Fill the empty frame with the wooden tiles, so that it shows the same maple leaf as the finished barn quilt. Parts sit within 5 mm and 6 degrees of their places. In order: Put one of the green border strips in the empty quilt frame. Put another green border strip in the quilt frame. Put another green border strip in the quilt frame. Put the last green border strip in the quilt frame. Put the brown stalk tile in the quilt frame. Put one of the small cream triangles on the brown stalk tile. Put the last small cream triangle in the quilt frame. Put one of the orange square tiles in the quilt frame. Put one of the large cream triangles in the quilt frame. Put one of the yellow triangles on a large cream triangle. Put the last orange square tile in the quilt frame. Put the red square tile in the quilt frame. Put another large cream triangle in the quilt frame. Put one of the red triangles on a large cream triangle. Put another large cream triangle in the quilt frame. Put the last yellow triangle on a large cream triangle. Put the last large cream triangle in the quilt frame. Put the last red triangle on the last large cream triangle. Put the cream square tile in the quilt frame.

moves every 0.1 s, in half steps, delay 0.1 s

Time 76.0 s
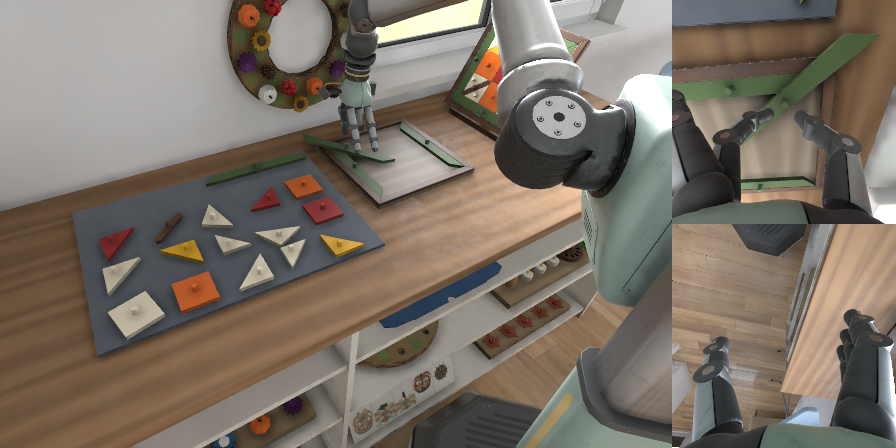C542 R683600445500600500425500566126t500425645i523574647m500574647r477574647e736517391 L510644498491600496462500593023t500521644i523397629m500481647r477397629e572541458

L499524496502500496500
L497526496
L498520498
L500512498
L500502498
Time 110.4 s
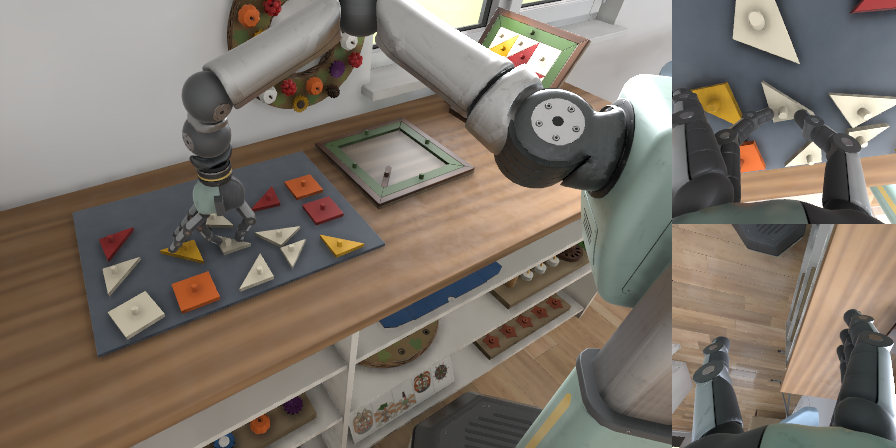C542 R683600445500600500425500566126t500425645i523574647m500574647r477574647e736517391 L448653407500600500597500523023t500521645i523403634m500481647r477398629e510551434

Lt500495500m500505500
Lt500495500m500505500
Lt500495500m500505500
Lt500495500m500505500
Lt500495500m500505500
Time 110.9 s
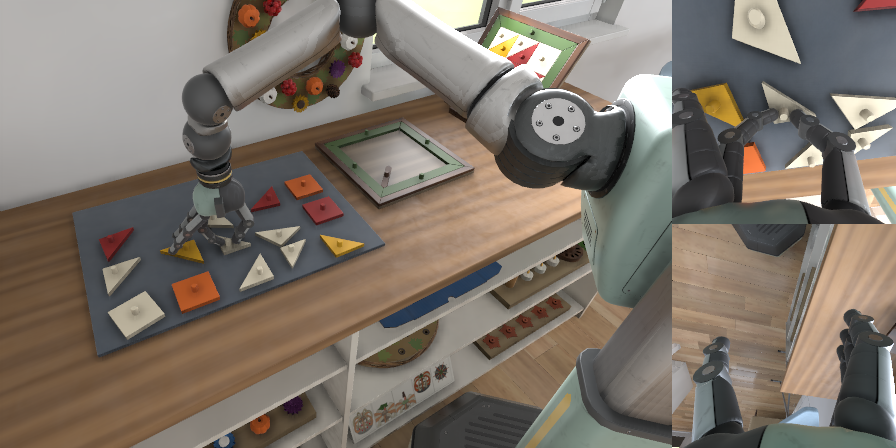C542 R683600445500600500425500566126t500425645i523574647m500574647r477574647e736517391 L448653407500600500597500523011t500515645i523402633m500486647r477398629e510551434

L502500498t500498499m500504498
Lt500495497i500497498m500509496r500503503
Lt500492496i500501501m500514494r500506505
Li500505504m500513494r500506505
Lt500492497i500507506m500513495r500506505
Li500507505r500506505
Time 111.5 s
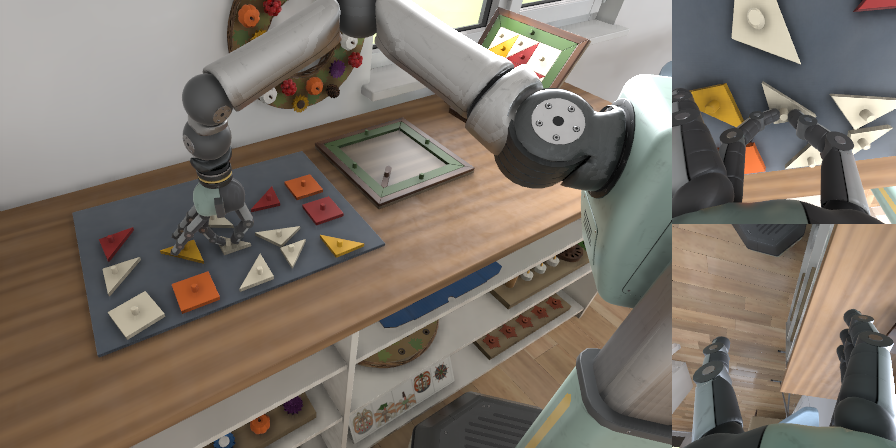C542 R683600445500600500425500566126t500425645i523574647m500574647r477574647e736517391 L448653407500600500597500523007t500513645i523403634m500488646r477402633e510551434

L502492496i500505504r500507505
L502484496
L506470501502498500500r500507504
L511460505500494500500r500507504
L532460518500486500500i500501500r500507504
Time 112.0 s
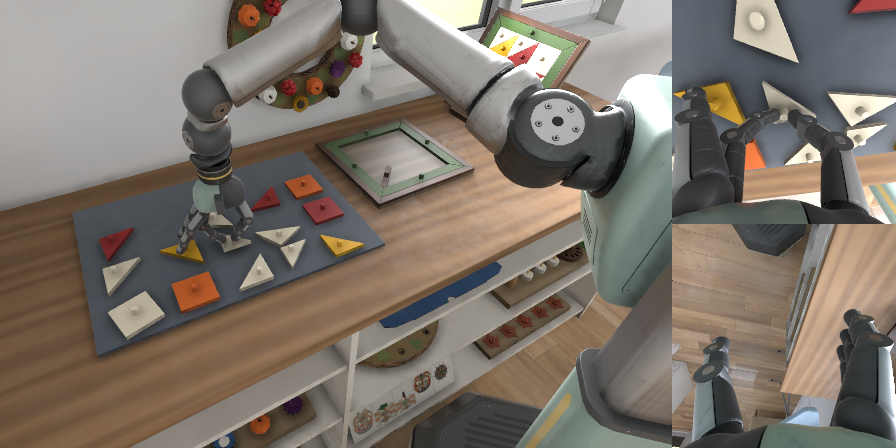C542 R683600445500600500425500566126t500425645i523574647m500574647r477574647e736517391 L449650407500600500597500524007t500513645i523411640m500488646r477411639e511549434

L560470536500472500500r500507504
L582482553500460500500i500502501r500506503
L597492563500452500500i500505503
L605496566498448498500e597464543
L605498566498448498500r500503501
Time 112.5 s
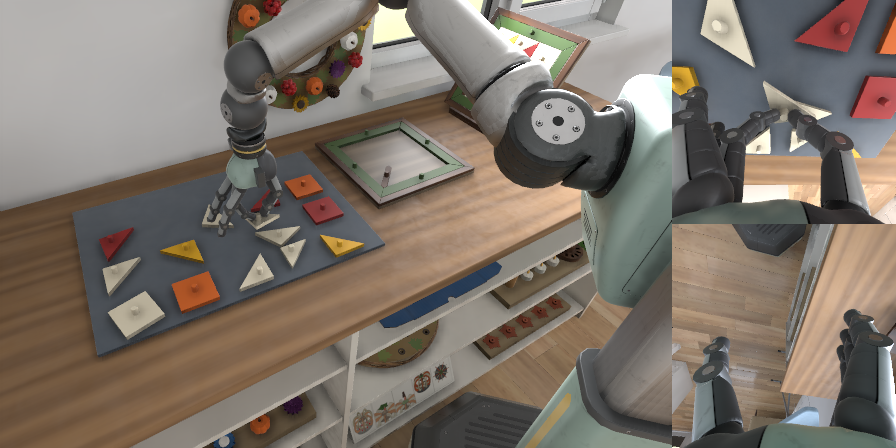C542 R683601445500600500425500567126t500425645i523574647m500574647r477574647e736517391 L465644418499600501586500551007t500513645i523413641m500488646r477420644e527541445

L605498566500450498500
L605498566500450498500
L603496565500448498500
L606496568500448500500
L605496566500450500500
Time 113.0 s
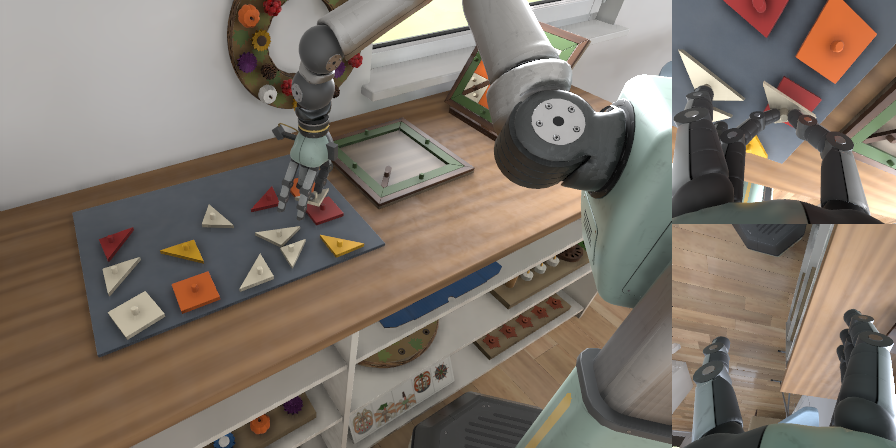C542 R683600445500600500425500566126t500425645i523574647m500574647r477574647e735517391 L493644437500600501552500585007t500513645i523417643m500488646r477423645e555534453

L605498566498448498500e598480492
L605498566500446498500e593480484
L605498566500448498500e591484481
L601500563500450498500e583492482
L593504558500454498500e571496483
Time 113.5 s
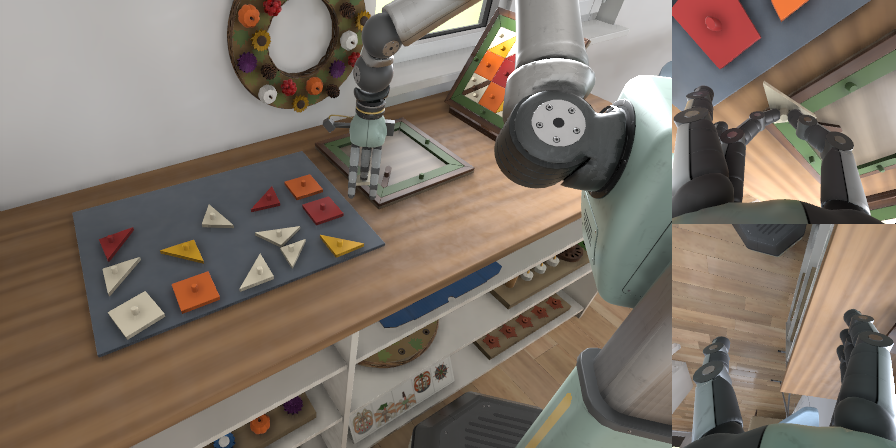C542 R683600444500600500425500566126t500425645i523574647m500574647r477574647e735517391 L521644456500600500507500600007t500513645i523417643m500488646r477423645e582529451

L577508548500460498500e552500486
L558508538500470500500e535502490
L537508523500480500500e521504495
L519506510500490498500e508504499
L505502505
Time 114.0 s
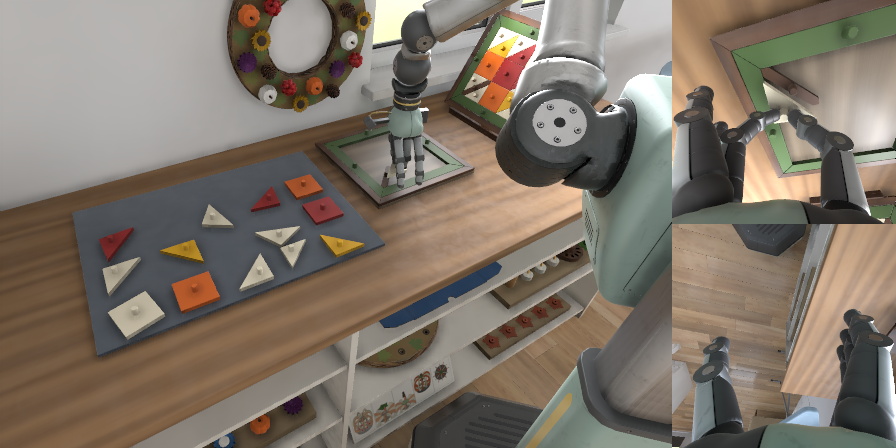C542 R683601445500600500425500566126t500425645i523574647m500574647r477574647e735517391 L540646469499600500475500597007t500513645i523417643m500488646r477423645e596529447

hold
hold
hold
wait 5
L498500498
hold
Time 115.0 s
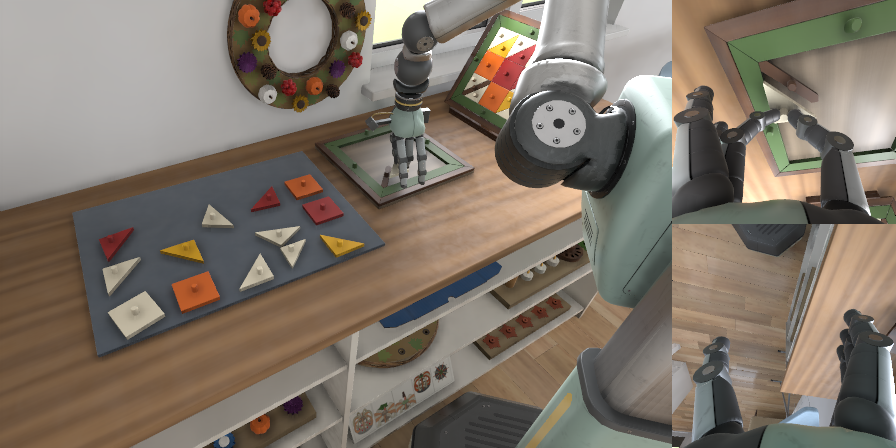C542 R683600444500600500425500566126t500425645i523574647m500574647r477574647e735517391 L540647470500600500474500597007t500513645i523417643m500488646r477423645e596529447

hold
hold
L501508496500496500500
L501516496500494500500
L499520496
L498520498500498500500
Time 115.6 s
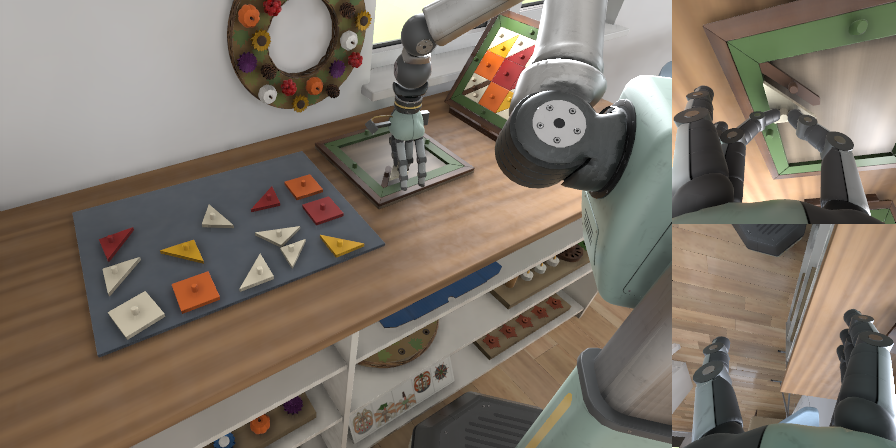C542 R683600444500600500425500566126t500425645i523574647m500574647r477574647e735517391 L540649469500600500472500596007t500513645i523417643m500488646r477423645e595530448

L500516498
L500510498t500494498m500510496
L497508494t500498499m500503499
L495504489t500501500m500499500
L497502492
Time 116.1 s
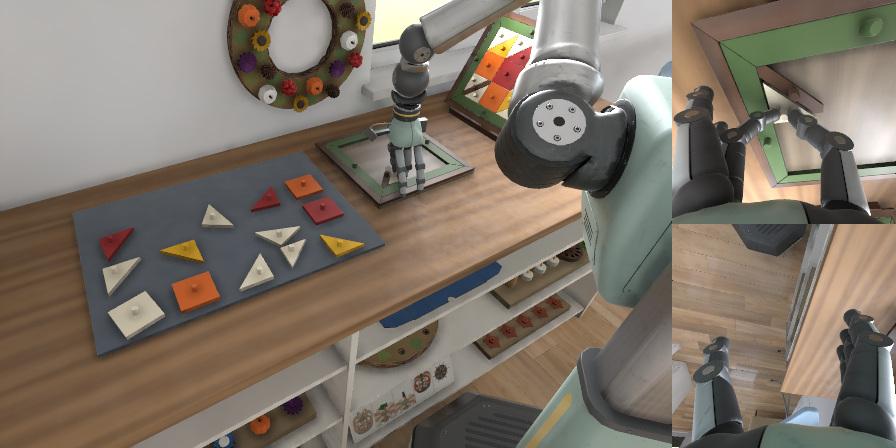C542 R683601444500600500425500566126t500425645i523574647m500574647r477574647e735517391 L540653469500600500471500596007t500513645i523417643m500488646r477423645e594533451

L499502496t500501500m500499500
Lt500501500
Lt500503500m500497500
L500498498t500507500i500494496m500493500r500492496
L500496498t500508500i500489493m500492500r500486492
Lt500507500i500485490m500495500r500486492
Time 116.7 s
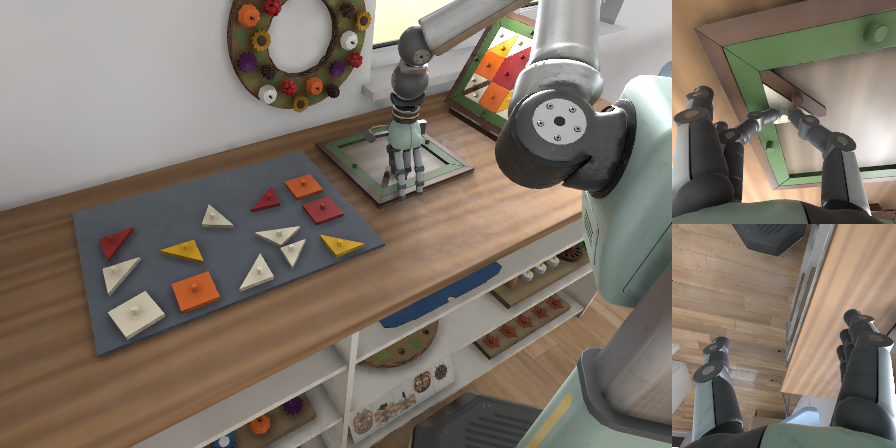C542 R683601444500600500425500566126t500425645i523574647m500574647r477574647e735517391 L539654468500600500471500596014t500516645i523416643m500485646r477422645e594533451

L500496498t500502500i500488491r500487492
Li500491493m500501500r500490493
Lm500501500r500491494
L498496500r500493495
L498488500i500496497r500495496
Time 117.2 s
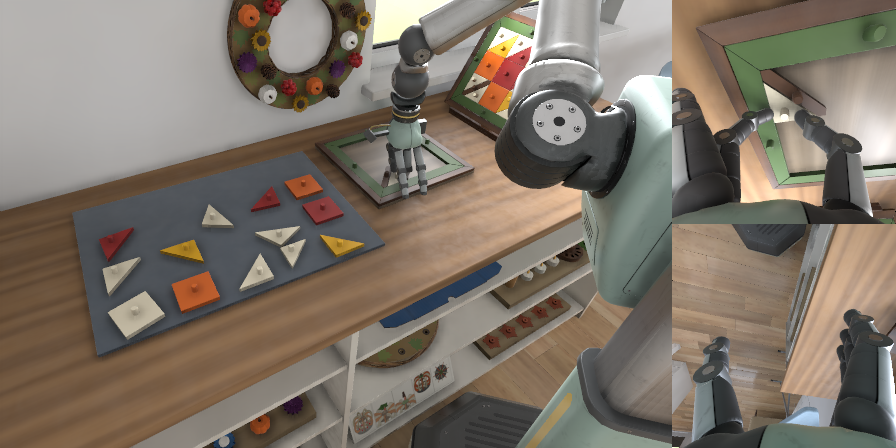C542 R683600444500600500425500566126t500425645i523574647m500574647r477574647e735517391 L539653468500600500471500596023t500521645i523401633m500481647r477403634e594533451

L499478496
L495466489r500499499
L484460482i500498498r500497497
L461466459502498500500
L440480434e458482501
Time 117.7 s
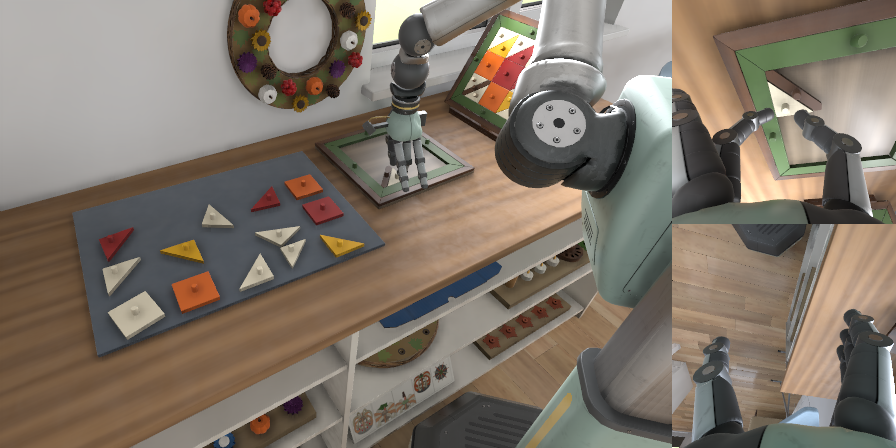C542 R683601444500600500425500566126t500425645i523574647m500574647r477574647e735517391 L538647466500600500471500596023t500521645i523399631m500481646r477400632e594529448

L424490418500498500500e439486506
L413496406498496500500e422494512
L411500406500496502500e414498511
L409500404500496502500
L410498402
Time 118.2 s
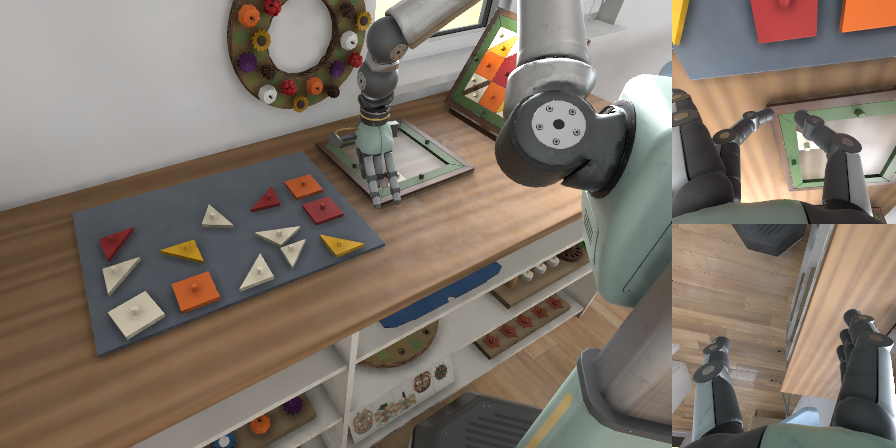C542 R683600444500600500425500566126t500425645i523574647m500574647r477574647e736517391 L518644445500600501468499595023t500521645i523399631m500481646r477400631e576526449

L411498404500496500500
L411500404e393508486
L413502404500496502500e396510477
L419504409e403514474
L429506421500496502500e413516473
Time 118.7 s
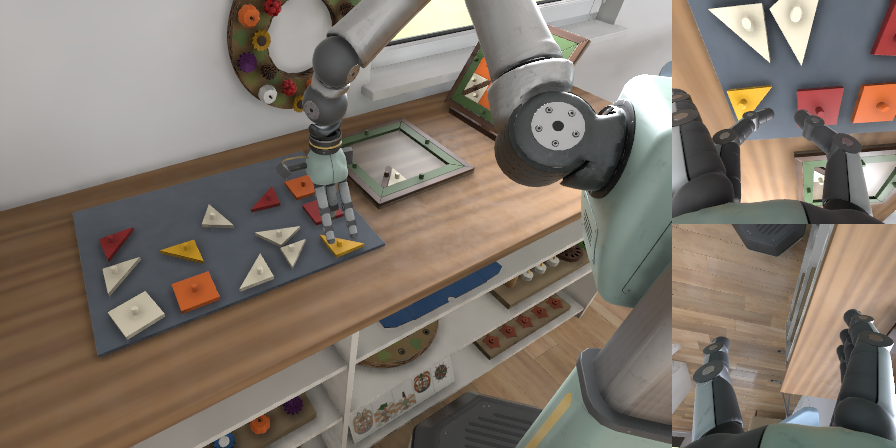C542 R683601444500600500425500567126t500425645i523574647m500574647r477574647e735517391 L494644419500600501465499594023t500521645i523399631m500481646r477400631e547527446

L445508439
L461510455
L477508473
L492504487
L499500496
